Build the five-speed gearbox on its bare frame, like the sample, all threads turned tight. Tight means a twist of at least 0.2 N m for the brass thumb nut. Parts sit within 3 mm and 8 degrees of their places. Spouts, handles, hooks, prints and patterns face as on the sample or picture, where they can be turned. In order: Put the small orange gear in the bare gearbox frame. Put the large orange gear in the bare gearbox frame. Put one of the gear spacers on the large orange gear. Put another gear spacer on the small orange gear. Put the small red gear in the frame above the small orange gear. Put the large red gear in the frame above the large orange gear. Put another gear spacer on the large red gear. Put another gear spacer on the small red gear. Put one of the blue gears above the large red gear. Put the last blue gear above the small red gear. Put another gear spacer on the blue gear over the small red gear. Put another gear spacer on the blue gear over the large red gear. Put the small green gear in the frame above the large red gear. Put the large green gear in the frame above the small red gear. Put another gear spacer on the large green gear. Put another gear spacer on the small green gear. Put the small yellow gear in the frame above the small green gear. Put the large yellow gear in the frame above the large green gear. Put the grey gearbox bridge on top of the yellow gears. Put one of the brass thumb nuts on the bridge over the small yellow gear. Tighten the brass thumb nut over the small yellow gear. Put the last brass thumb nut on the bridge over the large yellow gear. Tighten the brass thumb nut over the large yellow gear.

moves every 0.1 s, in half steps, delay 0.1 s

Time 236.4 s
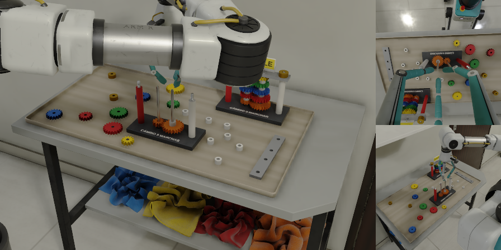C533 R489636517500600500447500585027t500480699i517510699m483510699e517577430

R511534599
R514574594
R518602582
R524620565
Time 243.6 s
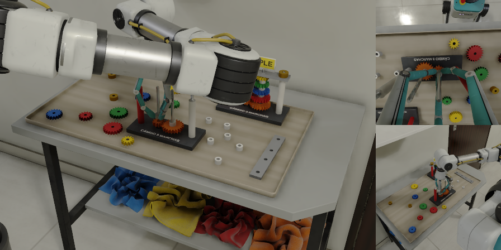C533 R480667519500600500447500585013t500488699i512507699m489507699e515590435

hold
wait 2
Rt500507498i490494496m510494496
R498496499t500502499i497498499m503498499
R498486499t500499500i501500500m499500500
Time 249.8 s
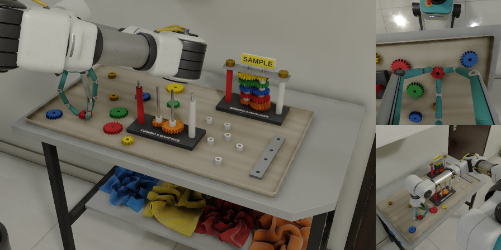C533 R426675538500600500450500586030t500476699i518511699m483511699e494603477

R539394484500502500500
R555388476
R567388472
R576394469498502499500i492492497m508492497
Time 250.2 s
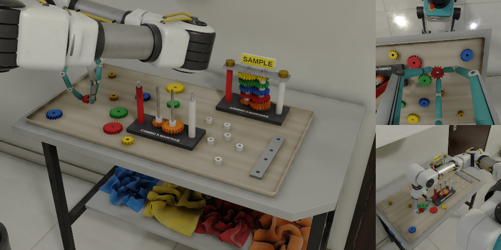C533 R431659536500600501450499587030t500476699i518510699m483511699e499595474

R584402465e552434435
R591408463
R596416461t500511497i492491497m507491497
R603426459498502499500
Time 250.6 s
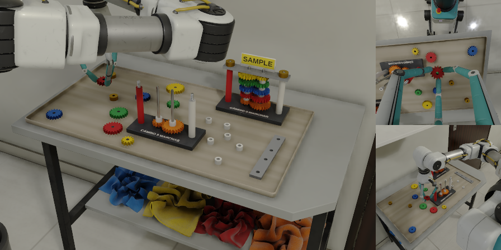C533 R445643530500600500451500587030t500476699i518510699m483510699e507584464

R610438457
R615456459
R616480464500502500500
R605504470
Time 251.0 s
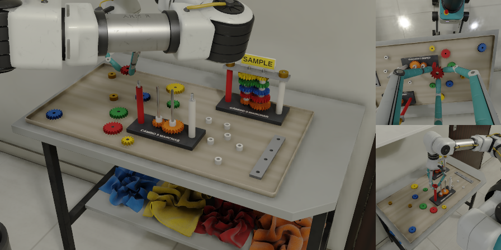C533 R463633523500600500452500588030t500476699i518510699m482510699e514578450

R583526480
R555536487
R529536495i493491497m506491497
R511528498
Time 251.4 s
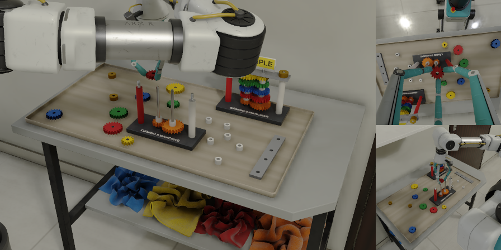C533 R478635520499600500452499588030t500476699i518510699m482510699e517578438

R503516499
R498508499
hold
hold
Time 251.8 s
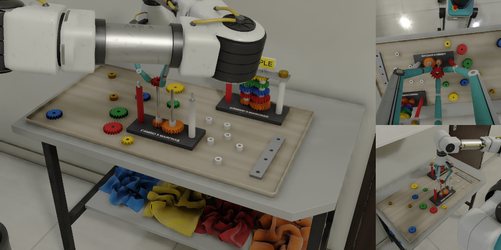C533 R480639519500600500452500588031t500475699i518510699m482510699e517580436

Ri494491497
hold
hold
R495504502
R492510506500498500500
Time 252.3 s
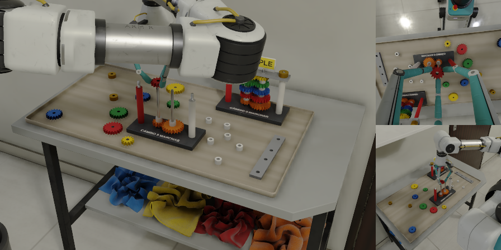C533 R480640519500600500452500588031t500475699i518509699m482510699e516580436

R492516506
R495522502
R496532499m505491498
R498544499e499514491
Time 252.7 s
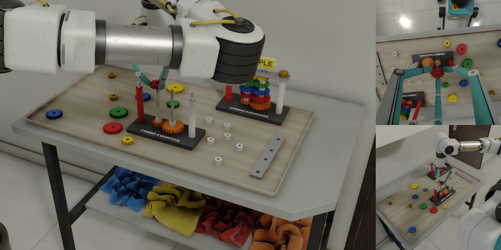C533 R479642520500600500452500588031t500475699i518509699m482510699e516581437

R498568499e497524490
R498588499e495534490
R498596499e495538490
R498586499
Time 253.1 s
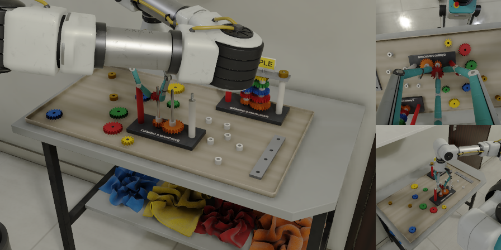C533 R479652520500600500452500588031t500475699i518509699m482509699e516585436

R496562499
R496540499
R496520499
hold
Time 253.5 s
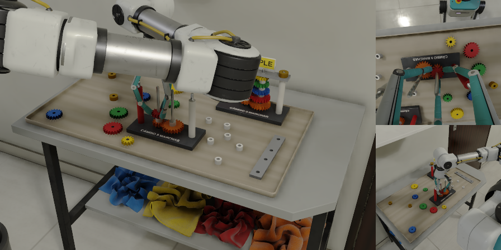C533 R479664520500600500452500587031t500475699i518509699m482509699e515590436

hold
hold
Rt500509497i496493498m505494498
R498496499t500503499i499498499m502498499
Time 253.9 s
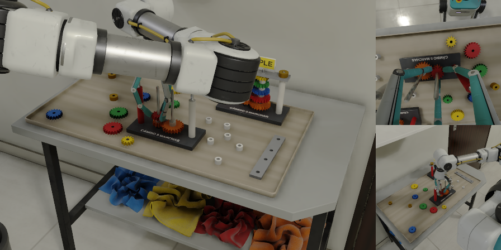C533 R479666520500600500452500587031t500475699i518509699m482509699e515590436

R498486499t500499500i501500500m499500500
R498468499t500499500i501501500m499500500
R498436499t500499500i501501500m498500500
R498408499t500498500i502501500m498501500
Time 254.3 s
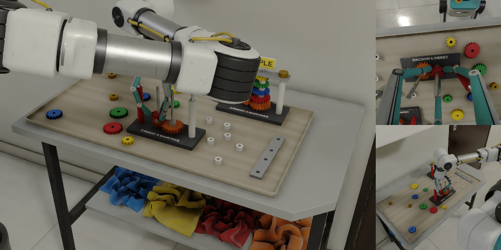C533 R479664520500600500452500587034t500473699i519510699m481510699e515590436

R496382499t500495500i506503500m493504500
R496370501t500488500i511506500m489507500
R489378501498496499500i512507500m489507500
R476396502t500495500m493505500
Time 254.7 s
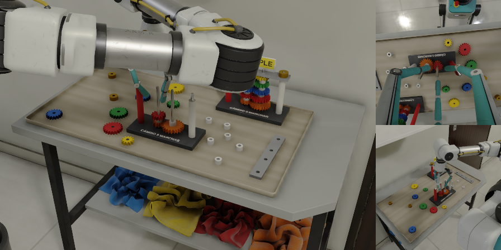C533 R479647520500600501452499588049t500466699i525514699m473514699e516583436

R451426507498494499500e500468532
R425458508500492500500
R406504508500490500500
R396544507500488500500
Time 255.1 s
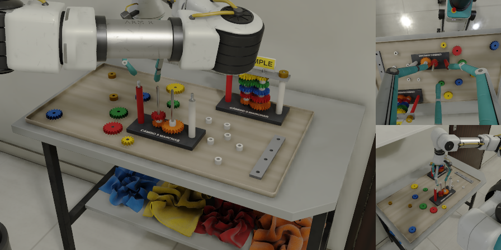C533 R473634521500600500449500586064t500461699i533519699m467519699e516578442

R401580504500488500500
R411602501500488500500
R424618499500488500500
R435622499500488500500
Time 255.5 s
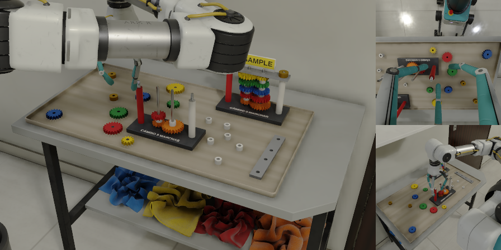C533 R458644522500600500443500582064t500461699i533519699m467519699e513584451

R450614498500488500500
R463598498502490501500e485550501
R477572499
R486550497502496501500
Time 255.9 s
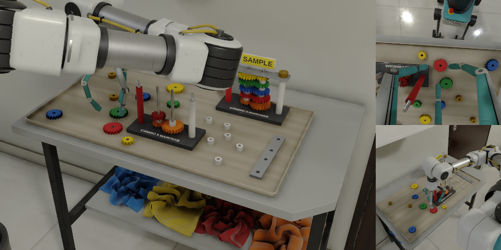C533 R449663522500600499438501579064t500461699i533519699m467519699e509595454

R494530500
R496516499500498500500
R498508499
hold
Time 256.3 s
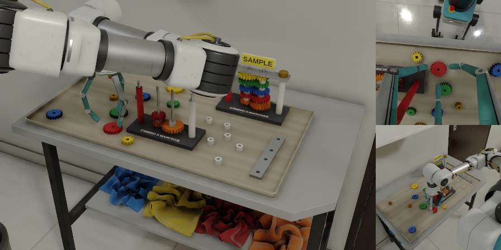C533 R447670522500600500437500577064t500461699i533519699m467519699e508598454

hold
hold
R496506499
R496514499
R496526499
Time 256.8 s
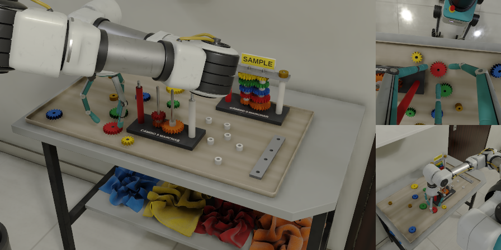C533 R447671522500600500436500577064t500461699i533519699m467519699e508598454

R498532499
R498530499
R498524499
hold
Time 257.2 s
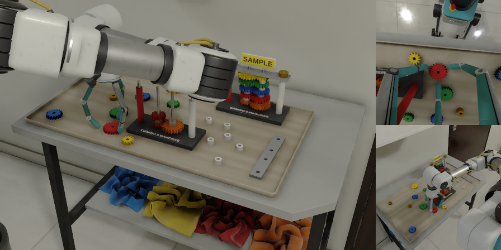C533 R447676522500600500436500577064t500461699i533519699m467519699e507601453

hold
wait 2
Rt500502500i498500500m502499500
Rt500504500i496498500m504498500
Rt500504500i496498500
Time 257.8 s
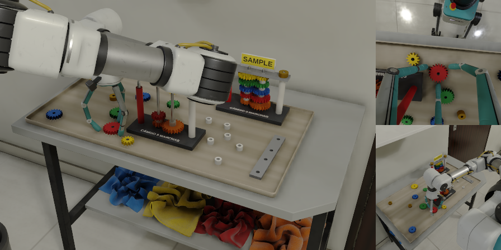C533 R447678522500600500436500577063t500462699i533519699m467519699e507602453

Rt500504500i497498500m504498500
Rt500504500i497498500m504498500
Rt500504500i497498500m504498500
Rt500504500i497498500m504498500
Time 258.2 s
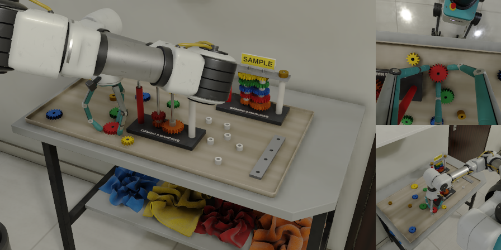C533 R447678522500600500436500577053t500467699i529517699m472516699e507602453

Rt500501500i499500500m502499500
Rt500505499i493496499m507496498
Rt500509498i488493498m513493497
Rt500511497i486492496m514492496
Ri488493497m512492497
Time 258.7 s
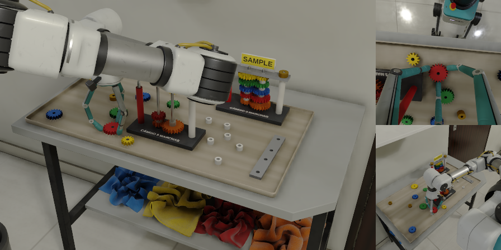C533 R447678522500600500436500577048t500469699i526516699m474516699e507602453

Rm510491497
Ri491492497
Rm510490497
hold
hold
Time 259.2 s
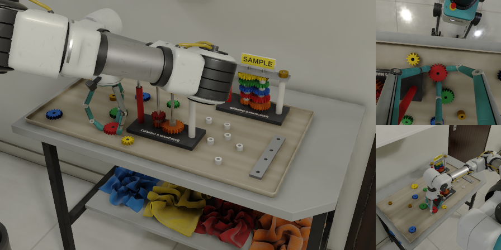C533 R447678522500600500436500577046t500469699i525515699m475515699e507602453

R498486499
R498470499500498500500t500510498i492491498m510491497
R501440498500490500500
R508414496500480500500
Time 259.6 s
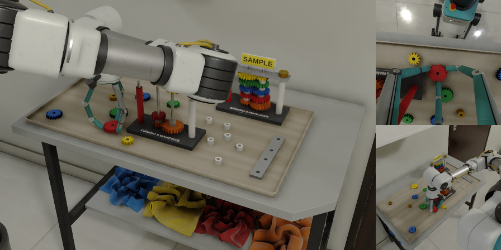C533 R447675522500600500436500577046t500469699i525515699m475515699e507601453

R518390489500470500500
R531378483500464500500m509490497
R546374478500460500500
R555378474498458499500e531418452
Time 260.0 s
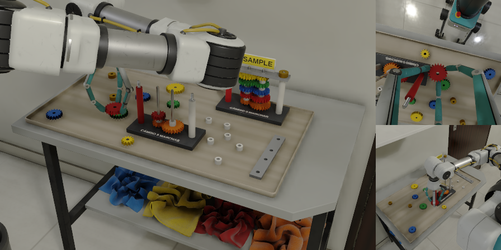C533 R451658520500600501424499565047t500469699i525515699m475515699e511593452

R568384475498458499500
R580392477498458499500
R595406482500458500500
R606420487500458500500
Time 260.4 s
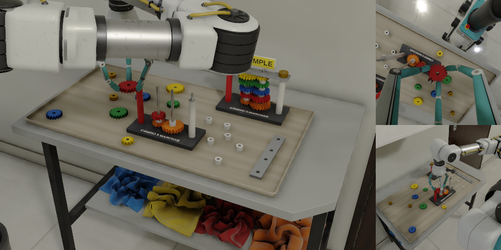C533 R463640516500600500411500545047t500469699i525514699m475514699e515580444

R615448493500460500500
R613476496499462497500i492491497m508490497
R596510497499466497500
R570532499501470498500
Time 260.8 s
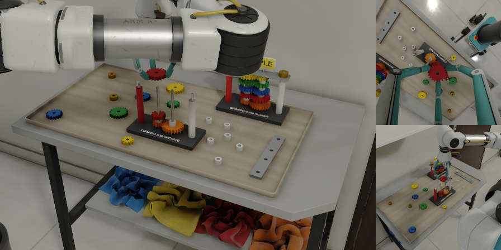C533 R481632515500600500403500524047t500468699i525514699m475514699e517575433

R540538499501478498500
R520534498501486498500
R504522499
R500514500i493492498
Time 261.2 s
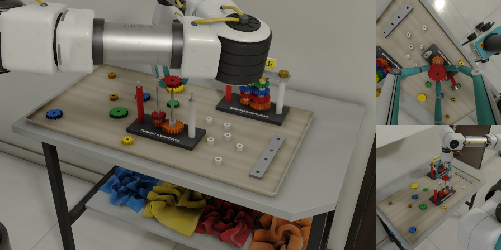C533 R489638515500600500401500512047t500468699i525514699m475514699e518577429

hold
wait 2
R496498499
Ri494491498m508491498
hold
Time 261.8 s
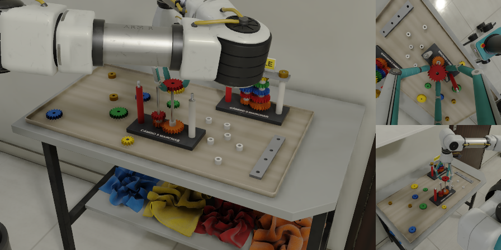C533 R489640515500600500401500512047t500468699i525514699m475514699e517578429

hold
R496504499
R494510498m507490498
R494516498
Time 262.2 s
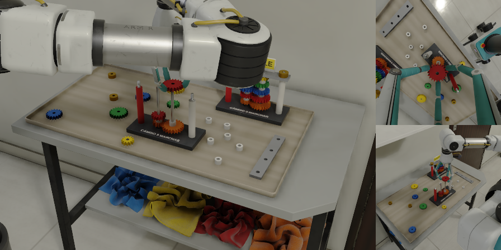C533 R489640515500600500401500512047t500468699i526513699m475514699e517578428

R494520498
R496528499
R496540499
R498562499e498518493
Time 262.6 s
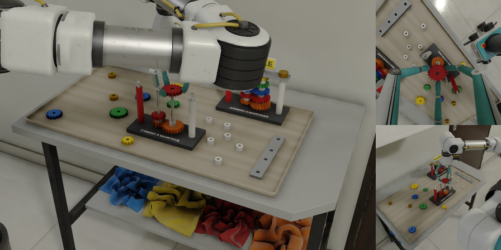C533 R488644515500600500401500512047t500468699i525513699m475513699e517579428

R498578499
R498582499
R496574499
R496554499
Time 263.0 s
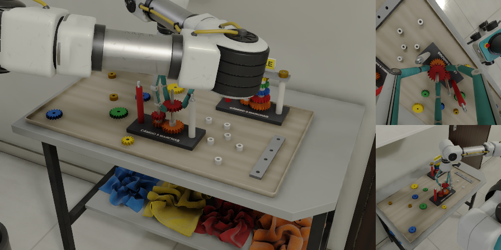C533 R489656515500600500401500512047t500468699i525513699m475513699e517583428

R496536499
hold
R498506499
R498500499
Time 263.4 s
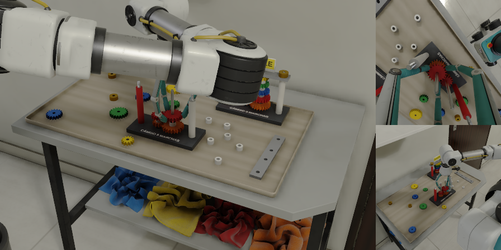C533 R488663515500600500401500512047t500468699i525513699m475513699e516586427

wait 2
R498500499
R498502499
R498506499
R498508499
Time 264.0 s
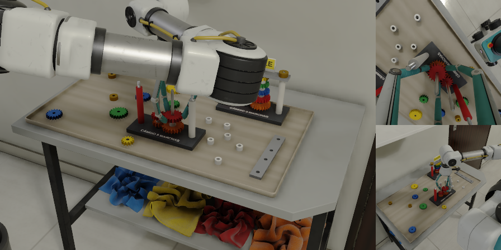C533 R488663515500600500401500512047t500468699i525513699m475513699e516586427

R498510499
R498510499i495491498m507491497
R498508499
hold
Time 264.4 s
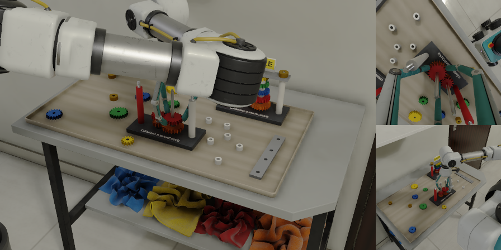C533 R488665515500600500401500512047t500468699i525513699m475513699e516587427

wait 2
Rt500509498i496494498m505493498
R498496499t500503500i499498500m502498500
R498486499t500499500i501500500m499500500
R498470499t500499500i501500500m499500500
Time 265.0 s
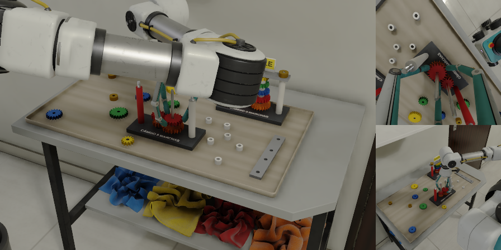C533 R489666515500600500401500512048t500467699i526514699m475514699e516587427

R498440499t500499500i502500500m498500500
R496412499t500498500i502501500m498501500
R496386499t500494500i506503500m493503500
R496372501i506504500m493505500
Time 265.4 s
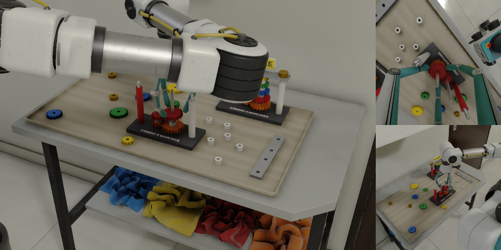C533 R489656515500600501401500512053t500464699i528515699m472515699e517585427

R503378503t500498500i505504500e506450506
R510396508m498502500
R527426520
R547458535
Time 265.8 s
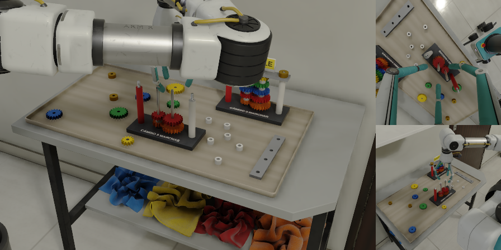C533 R490638515501600501401501512065t500461699i534519699m466519699e518577428

R564502547
R572542554
R572576554500500500500
R566598548
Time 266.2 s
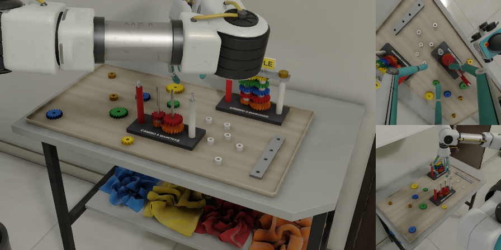C533 R500638523500600500401500512065t500461699i534519699m466519699e517576433

R558612541e492540525
R548620531e490542522
R538610524
R530596517
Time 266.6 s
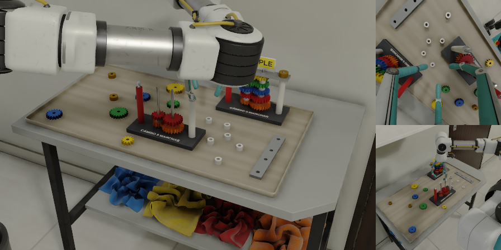C533 R510657530499600499401499512065t500461699i534519699m466519699e516583438

R520572509
R513550505
R508528503
R502516501
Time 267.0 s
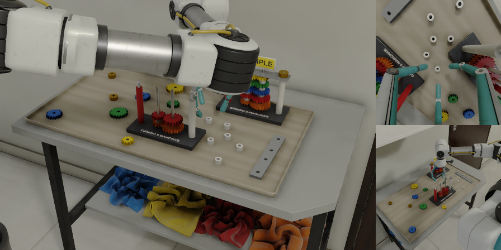C533 R514669532500600500401500512065t500461699i534519699m466519699e515588440

hold
hold
hold
hold
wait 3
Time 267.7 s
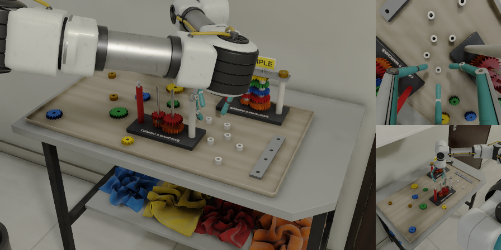C533 R514671532500600500401500512065t500461699i534519699m466519699e514589440

hold
R498504499t500505500i496498500m505497500
R498512499t500511500i491495500m510495500
R498524499t500512500i490495500m510494500
R498532499t500512500i490495500m510494500
R498530499t500505500i492496500m504497500
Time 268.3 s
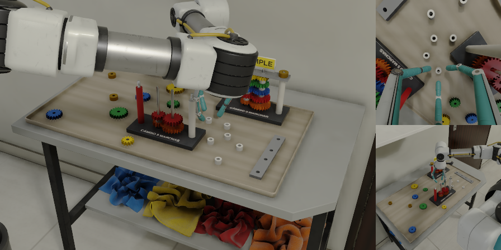C533 R514673532500600500401500512043t500473699i525514699m476514699e514590440

R496522499t500504500i497498500m504498500
R496512499t500502500i497498500m503499500
Rt500504499i497498499m505497499
Rt500501500i499500500m501499500
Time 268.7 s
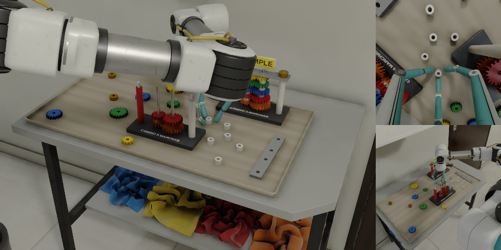C533 R514677532500600500401500512030t500479699i519511699m481511699e514592440

Rt500502500i498499500m503498500
Rt500506499i493496499m507496498
Rt500499501i500500501m499501501
Rt500502501i499499501m502499501
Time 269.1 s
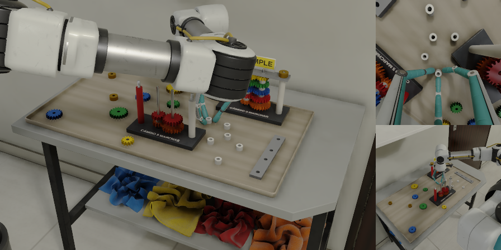C533 R514677532500600500401500512019t500484698i514508698m487507698e514592440

Rt500503501i498499501m502499501
hold
Rt500506500i496498500m505497500
Rt500501500i500499500m501500500
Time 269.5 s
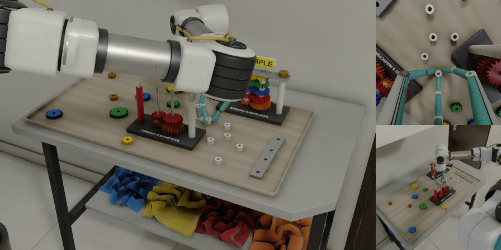C533 R514677532500600500401500512016t500486700i513508700m488507700e514592440

Rt500504498i495497498m505497498
Rt500508496i489493495m510494495
Rt500511496i485492494m514491494
R498490499
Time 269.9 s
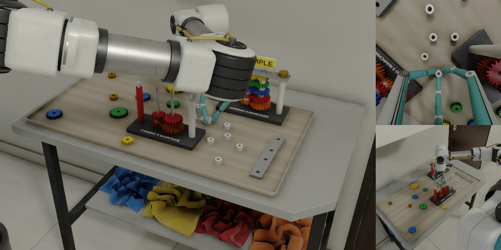C533 R514677532500600500401500512013t500487699i512507699m489507699e514592440

R498478499m513492495
R498452499500498500500
R494424498
R489396494e511456493
